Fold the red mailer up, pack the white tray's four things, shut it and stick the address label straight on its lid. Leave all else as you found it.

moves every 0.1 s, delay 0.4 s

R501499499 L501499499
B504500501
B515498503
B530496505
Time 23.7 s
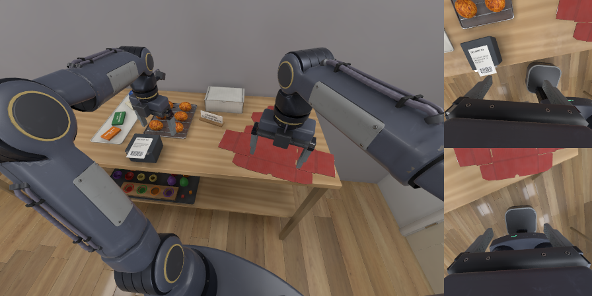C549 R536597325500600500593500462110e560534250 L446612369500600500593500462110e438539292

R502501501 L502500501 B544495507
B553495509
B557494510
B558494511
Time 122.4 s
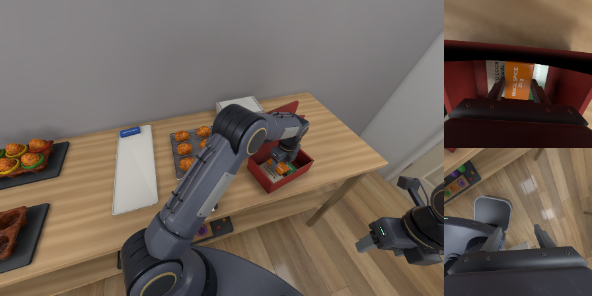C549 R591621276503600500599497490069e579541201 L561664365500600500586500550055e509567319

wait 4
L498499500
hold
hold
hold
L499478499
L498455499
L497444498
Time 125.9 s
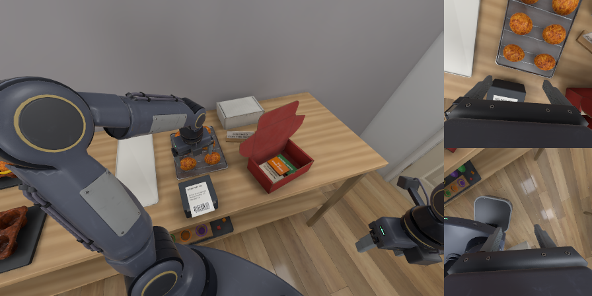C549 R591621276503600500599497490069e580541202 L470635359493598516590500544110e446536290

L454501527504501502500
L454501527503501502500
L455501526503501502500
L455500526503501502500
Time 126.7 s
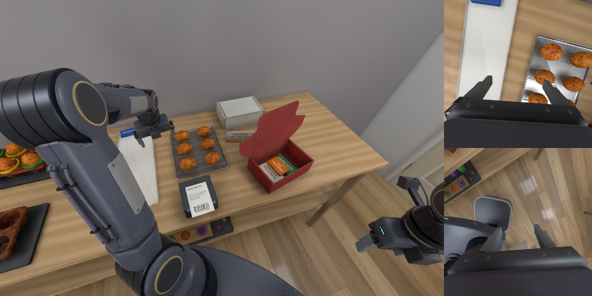C549 R591621276503600500599497490069e580541201 L434637380489597524591500542110e446539299

L454500526503501502500
L455502526503501502500
L456504528503501501500
L461510530
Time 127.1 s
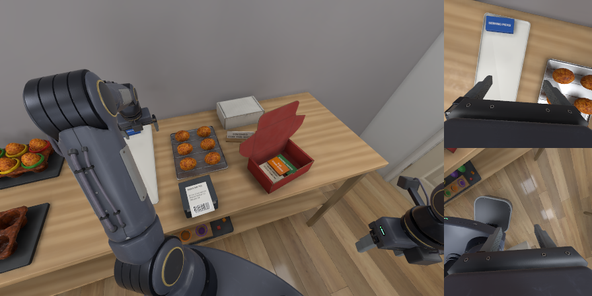C549 R591621276503600500599497490069e580541201 L414637392488595528592500540110e444544309

L467517532
L476527534501500501500
L485530532
L494520519
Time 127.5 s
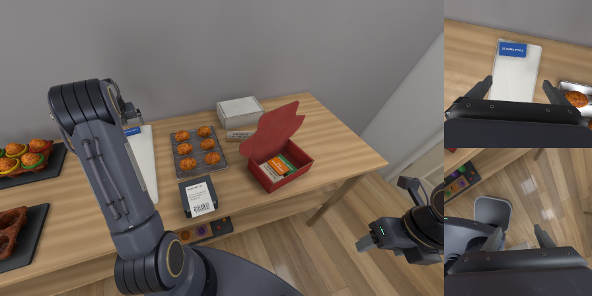C549 R591621276503600500599497490069e580541201 L395639404487594531592500539110e438553320

L498507507
hold
hold
hold
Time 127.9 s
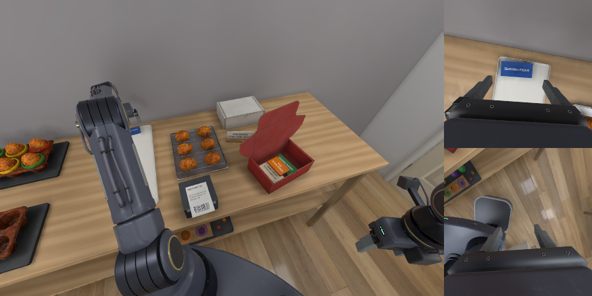C549 R591621276503600500599497490069e580541201 L386651418487594531592500538110e432571333

L501499499
L502498498
L502498498
hold
hold
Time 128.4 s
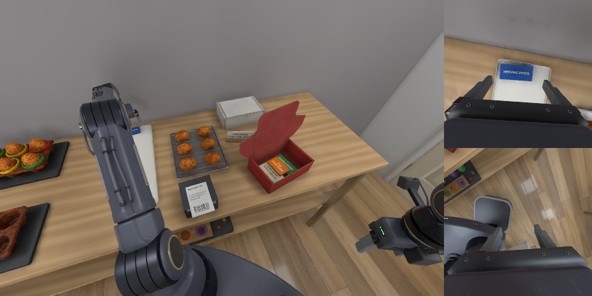C549 R591621276503600500599497490069e580541201 L386651418486594532592500539110e432573335

L495515505500499499500
L490529510
L492530509
L496518506
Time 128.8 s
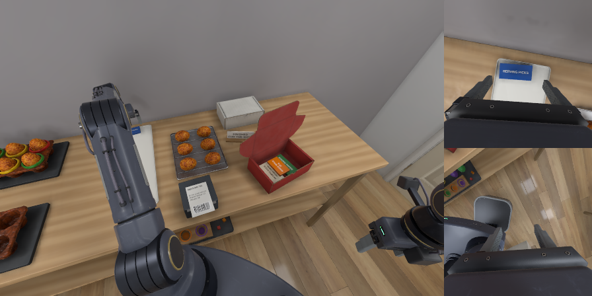C549 R591621276503600500599497490069e580541201 L386651418486594532592500539110e432573335

L499511503
L499510503
L499506502
L500501500
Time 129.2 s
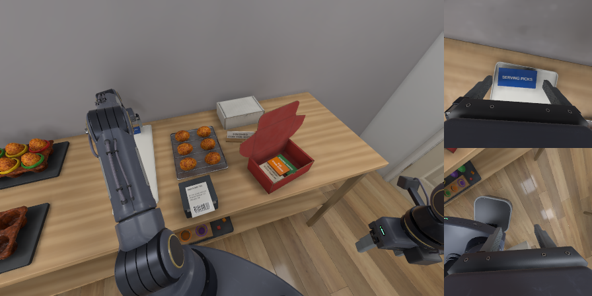C549 R591621276503600500599497490069e580541201 L384661421487594531592500539110e430582338

hold
L501499499500500500497
hold
L500499499
